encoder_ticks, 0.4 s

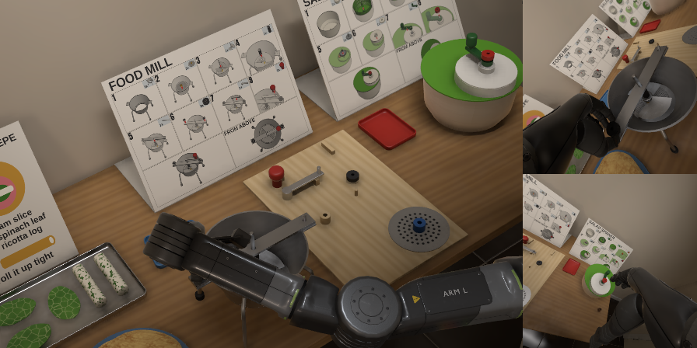R joints 138 14 -70 82 -91 111 -112, 435 -10 443, 0 0 -100, 100 0 0, 96, tips 15 -12 123, 21 106 124, 4 106 125, -13 107 122, -28 104 102. L joints 141 83 -113 41 111 -90 -61, 386 714 186, -1 0 -100, -93 37 1, 21, tips 14 -29 124, 22 -66 125, 4 -64 125, -13 -61 122, -28 -63 110. Torso joints 195. Base. Camera -566 945 1350, 67 -26 -70, -41 -91 -6
3614,2205,1255,2978,1015,3310,776,96,15,-12,123,21,106,124,4,106,125,-13,107,122,-28,104,102,3653,2990,763,2517,3315,1027,1354,21,14,-29,124,22,-66,125,4,-64,125,-13,-61,122,-28,-63,110,195,0,0,2048

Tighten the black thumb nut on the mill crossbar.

3614,2205,1255,2977,1016,3311,776,96,15,-12,123,21,106,124,4,106,125,-13,107,122,-28,104,102,3675,3029,779,2593,3257,1060,1450,24,14,-28,124,22,-68,125,4,-66,125,-13,-63,122,-28,-65,110,195,0,0,2048
